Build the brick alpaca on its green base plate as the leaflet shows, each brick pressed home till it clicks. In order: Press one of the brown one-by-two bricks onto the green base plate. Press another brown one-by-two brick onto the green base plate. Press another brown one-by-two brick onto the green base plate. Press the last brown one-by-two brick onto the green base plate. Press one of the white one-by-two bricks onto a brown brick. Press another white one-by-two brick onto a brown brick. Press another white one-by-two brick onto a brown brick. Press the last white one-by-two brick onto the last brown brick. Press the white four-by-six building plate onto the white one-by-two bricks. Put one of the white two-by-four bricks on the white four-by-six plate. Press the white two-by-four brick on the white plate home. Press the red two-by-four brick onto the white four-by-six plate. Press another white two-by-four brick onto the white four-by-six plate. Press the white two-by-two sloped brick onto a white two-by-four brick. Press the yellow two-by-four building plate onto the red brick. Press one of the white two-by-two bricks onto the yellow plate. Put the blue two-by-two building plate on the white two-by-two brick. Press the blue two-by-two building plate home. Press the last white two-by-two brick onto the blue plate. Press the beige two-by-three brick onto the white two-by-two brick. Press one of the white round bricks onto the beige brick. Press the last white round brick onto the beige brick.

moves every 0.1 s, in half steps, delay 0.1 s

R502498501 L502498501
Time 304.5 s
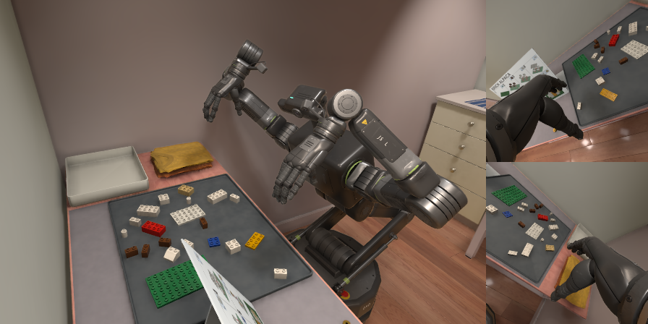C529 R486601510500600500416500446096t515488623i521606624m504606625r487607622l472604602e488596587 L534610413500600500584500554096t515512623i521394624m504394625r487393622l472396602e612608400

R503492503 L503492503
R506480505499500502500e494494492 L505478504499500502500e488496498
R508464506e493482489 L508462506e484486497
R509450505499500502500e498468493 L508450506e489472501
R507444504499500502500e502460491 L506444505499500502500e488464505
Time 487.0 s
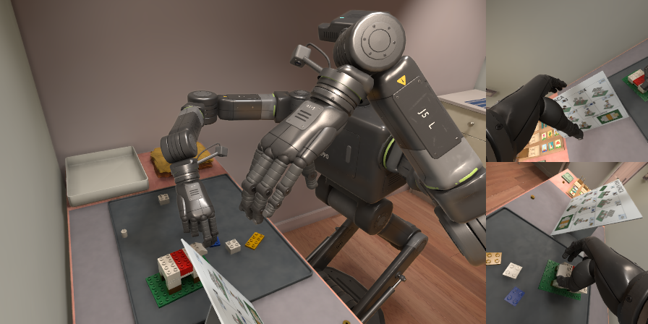C529 R479636399503600500543499410039t515520624i524573626m507574625r490541566l479540559e469589497 L514567345500600500584500554096t515512623i521394624m504394625r487393622l472396602e587575339

Rt500499500i500502500m500499500
Rt499493501i498510501m499491497
Rt499481501i496521501m498478480
Rt500476500i494524500m499472460
R502498501t501475498i495519498m501480455
Ri495513496
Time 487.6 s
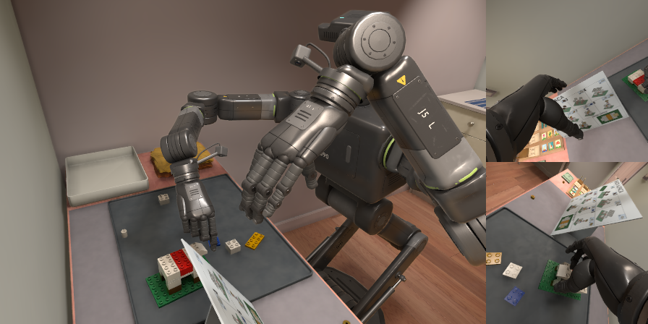C529 R479636399503600500543499410061t515496625i519600626m505545588r490541566l478539560e469589497 L514567345500600500584500554096t515512623i521394624m504394625r487393622l472396602e587575339

Rt500492498i497506498m501498490
Rm500500496
Rm500500498
Rt500501500i499498500
R511502509500508500500t500507501i499492501e498490512
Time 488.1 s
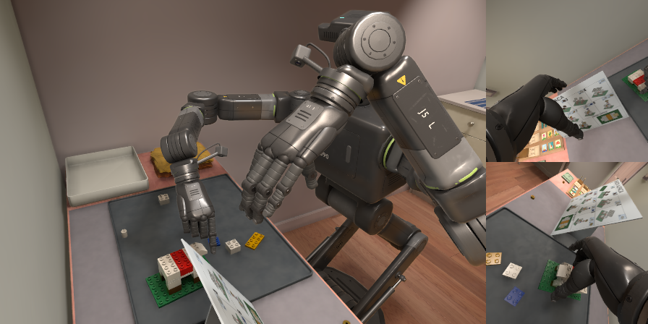C529 R479636399503600500543499410071t515488623i516605624m506544575r490541566l478539560e469589497 L514567345500600500584500554096t515512623i521394624m504394625r487393622l472396602e587575339

R525508521499518502500t500512501i500488501
R540512533499530502500t500514500i500491500
R549512541500536500500t500513495
R557510545500538500500t500506497i500494493
R559508544500538500500t500504495i500497496
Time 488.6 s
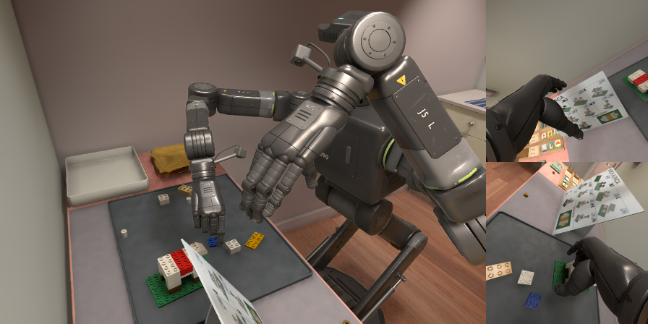C529 R488639406502600499520499402045t515506621i515589625m506544574r490541566l478539560e468584507 L514567345500600500584500554096t515512623i521394624m504394625r487393622l472396602e587575339

R558508543500540500500t500502499i500497497
R558508543502540501500t500509500i500492499m500500498r500500498l501500499e504472517
R557510545502540501500t502500499i500499497m500499500r500499500l501500500
R558512543502540501500t500498498m500500501
R553522542501542498500t498496498m500500501
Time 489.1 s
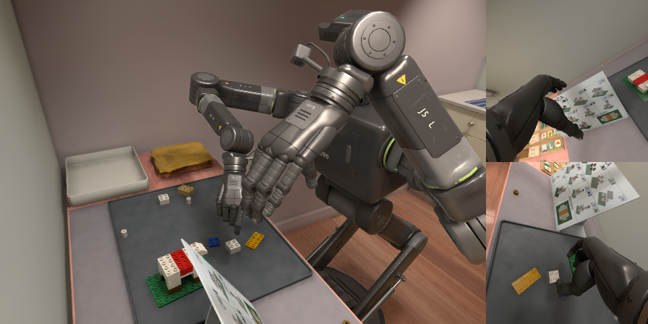C529 R501642416500600499490499401037t516511620i515582620m506543574r490540566l479539559e469579511 L514567345500600500584500554096t515512623i521394624m504394625r487393622l472396602e587574340

R550528537500540500500t499498499
R543540533500540500500i500501500
R534548525502538501500
R521546515500532500500e499534457
R512538507500524500500
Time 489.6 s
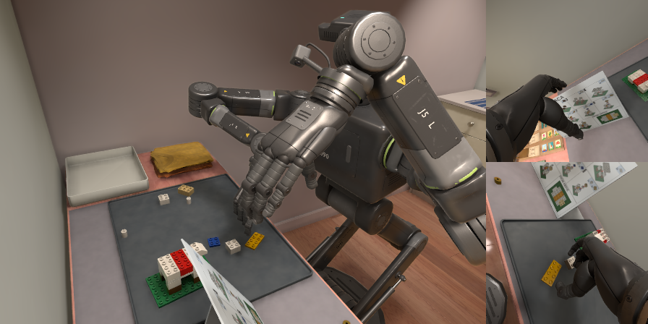C529 R511652425500600500455500411042t516507618i515586619m506543574r490540566l479539559e468587503 L514568345500600500584500554096t515512623i521394624m504394625r487393622l472396602e587575339

R505522504
hold
R500500503
hold
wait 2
R499508502500502500500
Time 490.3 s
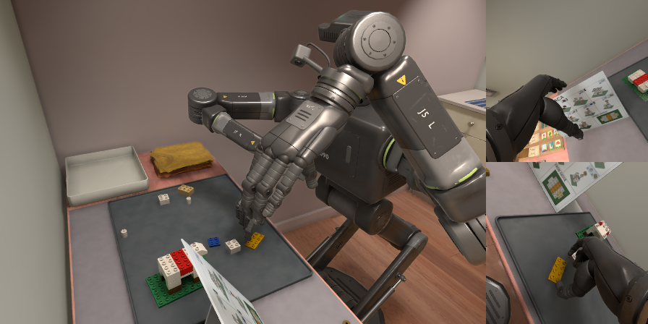C529 R512655425500600500451500413042t516507618i515586619m506543574r490540566l479539559e468590501 L514567345500600500584500554096t515512623i521394624m504394625r487393622l472396602e587575339

R499518502
R500526503
R502530501
R502530501
R502526501
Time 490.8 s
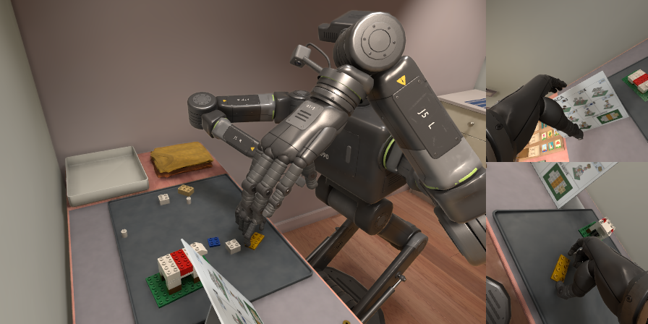C529 R511662425500600500450500414042t516507618i515586619m506543574r490540566l479539559e468595500 L514568345500600500584500554096t515512623i521394624m504394625r487393622l472396602e587575339

R502518504
R500510503
R500508503
hold
R499508502500500500500
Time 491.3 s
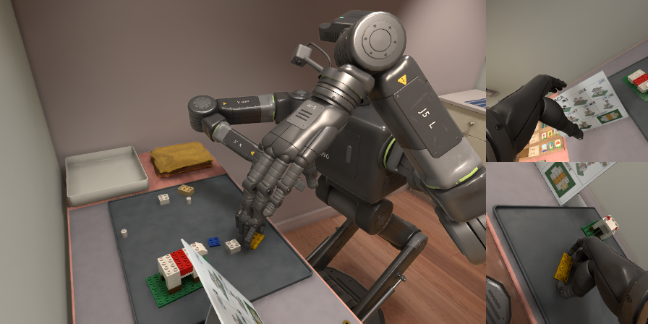C529 R512664425500600500450500413042t515508618i515586619m506543574r490540566l479539559e468596500 L515567345500600500584500554096t515512623i521394624m504394625r487393622l472396602e587575339

hold
Rt500500501
Rt500505493i500495492
hold
Rt500505492i500495492
Rt500504503i501496503m500500499r500500499l500500499
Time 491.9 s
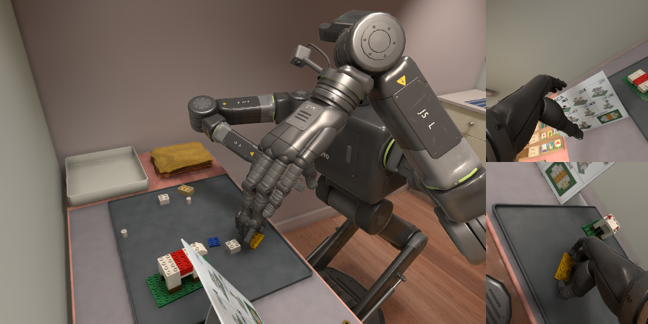C529 R511665425500600501450501413037t515511612i515583612m506543574r490540566l479539559e468597500 L514568345500600500584500554096t515512623i521394624m504394625r487393622l472396602e587575340

Rm500500498r500501498l500500498
R502498504t500506499i501493499m500500497
Rt500506496m500500497r500501498l500500498
Rr500500498
Rt500506498
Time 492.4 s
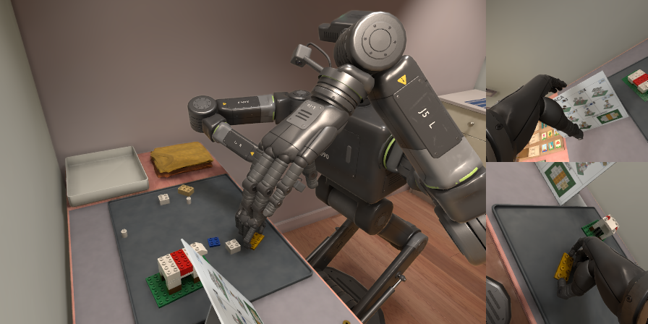C529 R512664425500600500450500413035t515512612i515581612m506544571r490541564l479540557e468597501 L514567345500600500584500554096t515512623i521394624m504394625r487393622l472396602e587575339

hold
R502496501t500507498i501491498m500500498r500501498l501500499
R502490501
R500476500500494500500t500509499i501490498m500500498r500501498l500501498e498476506
R496464499500486500500e497460516
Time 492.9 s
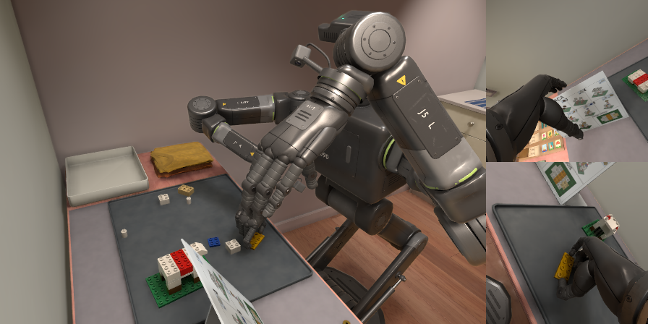C529 R512664425500600500450500413035t516512611i515582611m506544569r490541561l479540556e468595501 L514568345500600500584500554096t515512623i521394624m504394625r487393622l472396602e587575339

R484448492498476499500t500511498i502488497m500500498r500500498
R473436483498468499500
R458430473498462496500t500513498i502487497l501500499
R449434465498460496500
R441442458498460496500t500514497i501486496m500501498r500501499l500500499
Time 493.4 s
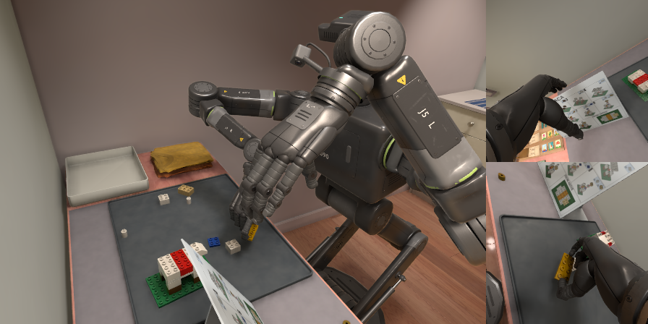C529 R505650420502600500473501404035t516512611i516581611m506544567r490541559l478540554e468582509 L514567345500600500584500554096t515512623i521394624m504394625r487393622l472396602e587575339

R436450455500460497500
R433458452498460496500t501516497i502484496r500501498l500501499
R430464449497458497500
R427470450498458499500t501518496i503483495m500500499l501501498
R429476451500458497500e497530451
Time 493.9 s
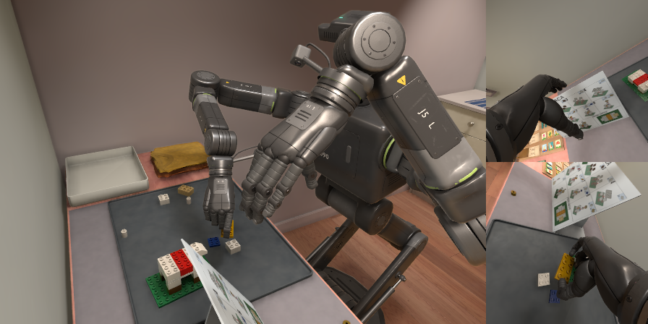C529 R490640409504600500504500400036t516512611i515581611m506545565r490542558l478541553e469578508 L514568345500600500584500554096t515512623i521394624m504394625r487393622l472396602e587575339

R429482448500458497500e500538438
R429488448500458497500t500519496i502482495m500500499r499501499l500500499e504542423
R429498448500460497500e512542408
R430510452500462497500e521540397
R447522464498468499500
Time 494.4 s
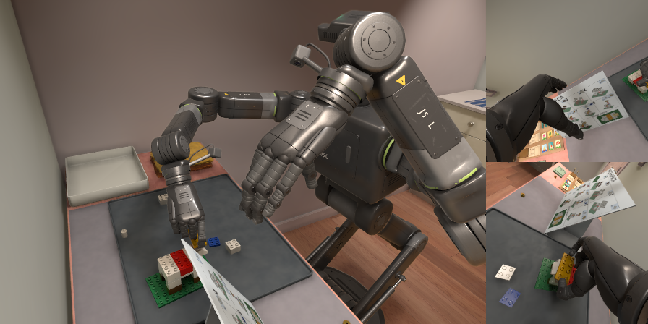C529 R471637394508600503541500409036t515512611i515581611m506545564r490543556l478542551e471589486 L514568345500600500584500554096t515512623i521394624m504394625r487393622l472396602e587575339

R468530479500476500500
R485526493499486502500
R494516501
R497510503
hold
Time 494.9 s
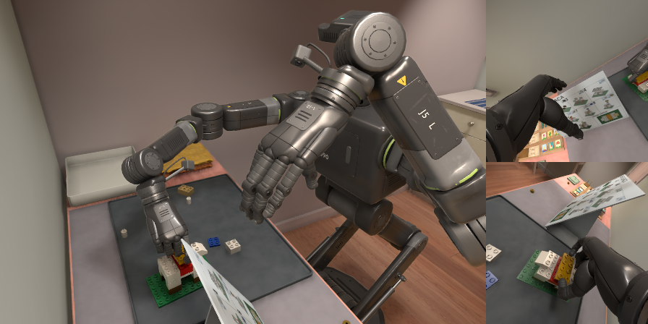C529 R465643389508600504555499416036t515512611i515581611m506545563r489543556l478542551e474594478 L514567345500600500584500554096t515512623i521394624m504394625r487393622l472396602e587575339

R500502503
hold
hold
hold
hold
R502498504504502498500
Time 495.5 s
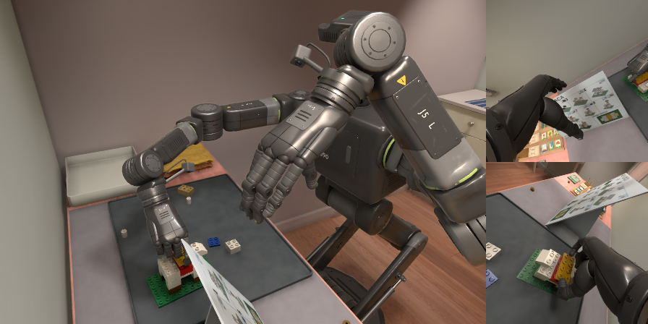C529 R465644389507600504554499416036t515512611i515581611m506545563r489543556l478542551e474594478 L514567345500600500584500554096t515512623i521394624m504394625r487393622l472396602e587575339

R503500503507506498500
R503506503
R502510504503502500500
R502512504
R500508503
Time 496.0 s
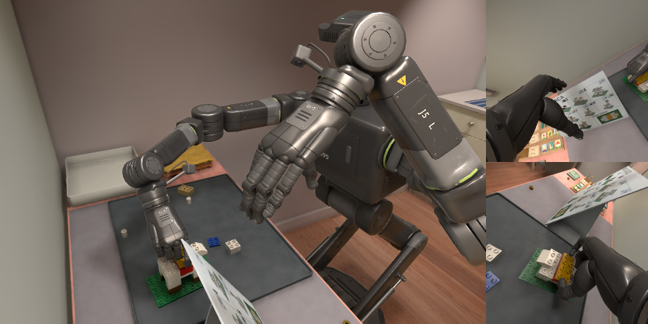C529 R465646390509599507552502415036t515512611i515581611m506545563r489543556l478542551e475594477 L514568345500600500584500554096t515512623i521394624m504394625r487393622l472396602e587575339

R500506503
R500506503
R500512503
R500518503
R500524503
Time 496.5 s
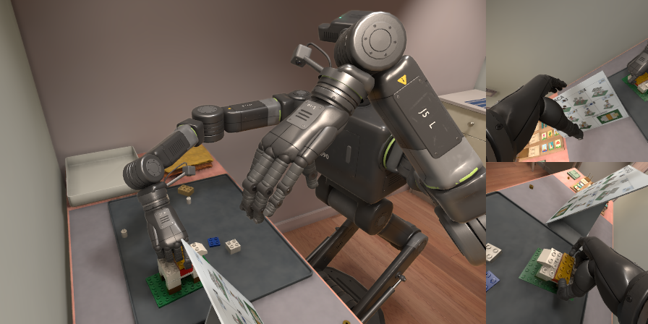C529 R465646389508599507552501415036t515512611i515581611m506545563r489543556l478542551e475595476 L515567345500600500584500554096t515512623i521394624m504394625r487393622l472396602e587575339

R500528503
R502534504
R502534504
R501534506
hold
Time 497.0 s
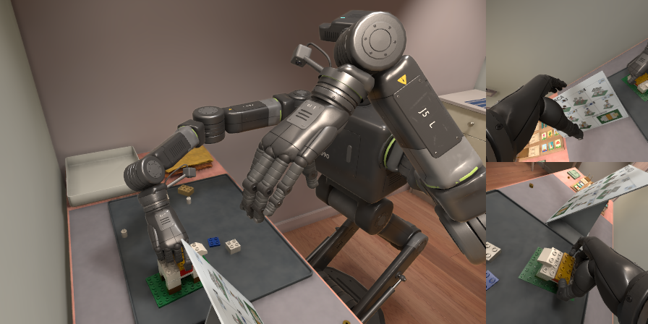C529 R465647389508599506552501415036t515512610i516581610m506545563r489543556l478542551e475596476 L515567345500600500584500554096t515512623i521394624m504394625r487393622l472396602e587575340

hold
R500524503t500513499i501487498
R500516503t500504500i500496500
R502506504t500500501i500500501
R502500504t499499502i500502503
R502498504t499497504i500503504
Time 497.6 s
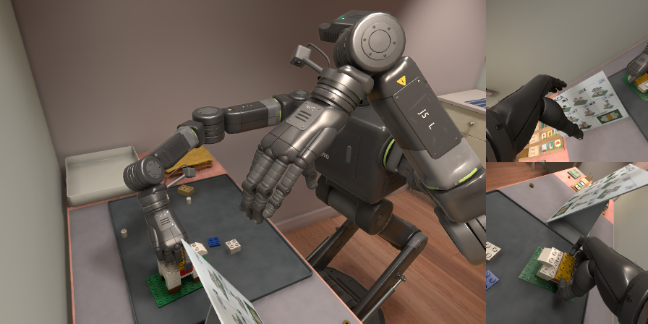C529 R465647389508599507552502415037t516512610i516582610m506545563r489543556l478542551e475596476 L514568345500600500584500554096t515512623i521394624m504394625r487393622l472396602e587575339

R502498504t499497504i500503505
Rt498495508i500506509m500500502r500499501l500499501
Rt500496509i500502509m500499505r500500502
Rt501498507i500502506m500500506r501497504l501498505
Rt501501502m500500506r500498506l501499504
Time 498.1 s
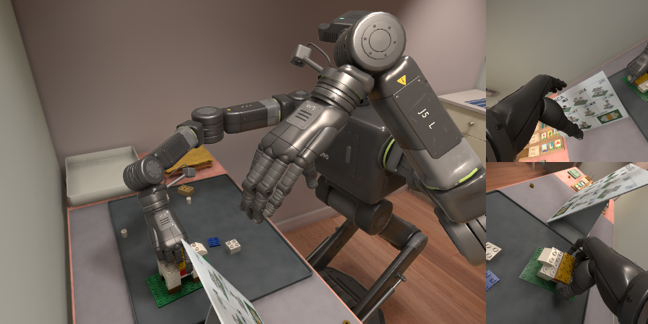C529 R465647390508599507552502415046t514505620i515589622m506544567r490543558l478541552e475596477 L514567345500600500584500554096t515512623i521394624m504394625r487393622l472396602e587575339

Rm500500506r500500504l501498504
R500492503t500500499r500500504l500500504e501490498
R502480504l500500504
R506466508499500502500t499499501m500500501r500500502
R517458514t500499501r500500502
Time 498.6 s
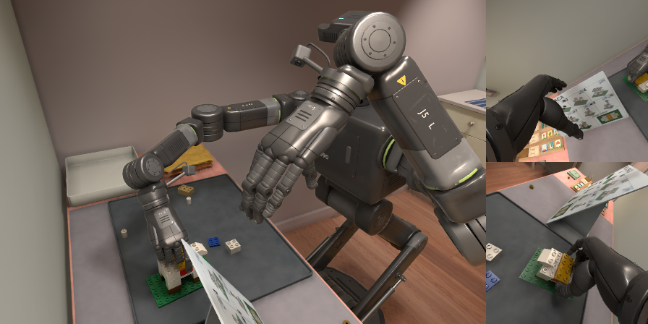C529 R466644390508599507552502415045t515506621i515588623m506544574r490541564l478539559e474593478 L514567344500600500584500554096t515512623i521394624m504394625r487393622l472396602e587575339

R520460519499500502500
R519470518t501500500r500499501
R513480513
hold
hold
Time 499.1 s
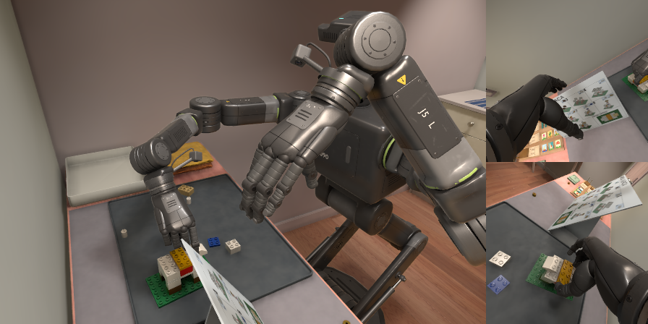C529 R469638393507600506552502415045t515506622i515588623m506544574r490540566l478539560e472590483 L514567345500600500584500554096t515512623i521394624m504394625r487393622l472396602e587575339

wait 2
Rt497500500
Rt499498500i501503501m500500504
Rt500492502i503507503m499502521
Rt501488502i505512502m498522542
Rt502486501i506510501m500555545
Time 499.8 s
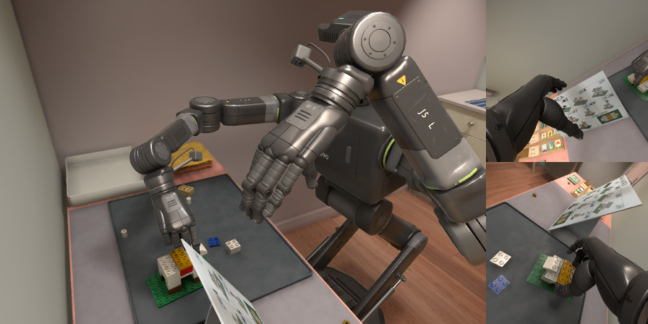C529 R469638393508599507552502415053t514501623i517594625m506543587r490540566l478539560e472590483 L514567345500600500584500554096t515512623i521394624m504394625r487393622l472396602e587575339

Ri506510499m501554530
Rt500494499m502542510
Rm501519500
hold
Rt500499500
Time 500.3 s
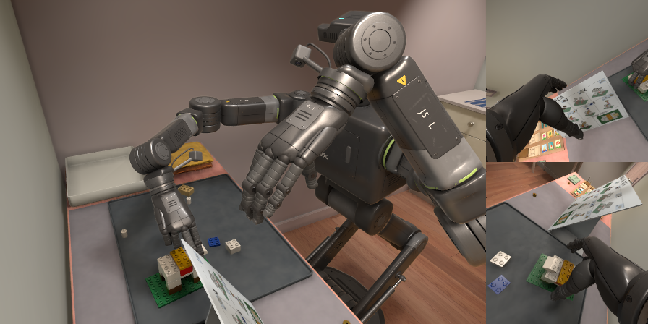C529 R469638393508599507552502415096t515488623i524606624m506606625r490540566l478539560e472590483 L514567345500600500584500554096t515512623i521394624m504394625r487393622l472396602e587575339

R502492504t500510501i500492501m500494500
R505482507499500502500t500516501i500486501m500488500
R516476516t500515501i500486501m500487500
R534480531497500503500t500512500i500488500m500488500e490484546
R554492548497500503500i500488500m500488500e486484567
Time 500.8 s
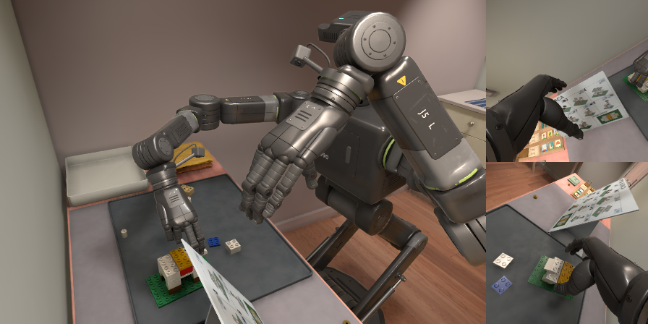C529 R471635395507600506552502415075t515503624i524592625m506594625r490540566l478539560e472589485 L514568344500600500584500554096t515512623i521394624m504394625r487393622l472396602e587575339

R566506558496502505500t500508500i500490500m500488500
R571520562495502503500t500506500i500495500m500495500
R569530561495500503500i500497500m500495500
R566540558497500503500t500506500i500497500l501500499e496506561
R562548554497500503500t499500500i500499500m500499500l501500500e498506553
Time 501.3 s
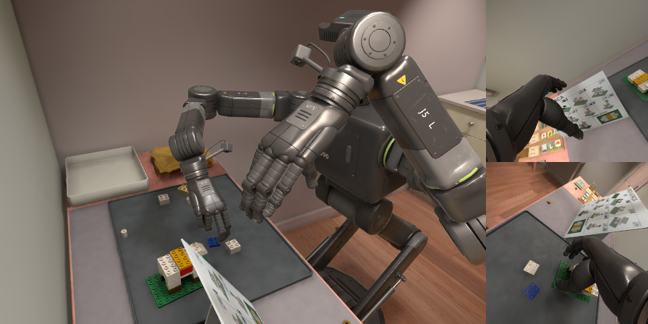C529 R488640410502600502551501414052t515513624i524580625m506581625r490540566l479539560e468587506 L514567345500600500584500554096t515512623i521394624m504394625r487393622l472396602e587575339

R549550544497500503500t500505500i500497500m500498500
R537552531497500503500t500499500i500501500m500499500
R521546518m500499500
R512536510499500502500
R503524505m500501500
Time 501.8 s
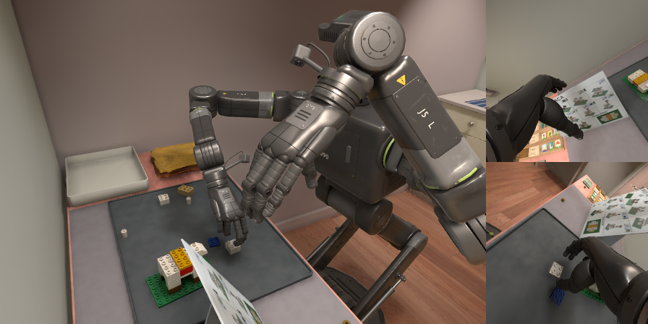C529 R496652417500600500551500414051t515514624i524580625m506580625r490540566l479539560e468591512 L514567345500600500584500554096t515512623i521394624m504394625r487393622l472396602e587575339

Rt500499500
hold
hold
hold
R502498501
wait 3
R502508501t500502500i500498500m500498500
R502518501t500505500i500495500m500495500
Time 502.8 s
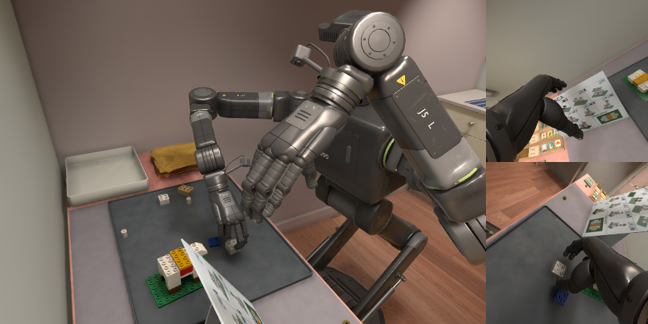C529 R496654417500600500551500414051t515514624i524580625m506580625r490540566l479539560e468592512 L514567345500600500584500554096t515512623i521394624m504394625r487393622l472396602e587575339

R502524501
R500524500t500505500i500495500m500495500
R502520501t500504500i500495500m500495500
R502512501t500504500i500495500m500495500e500502497
Rt500504500i500495500m500495500e500498500
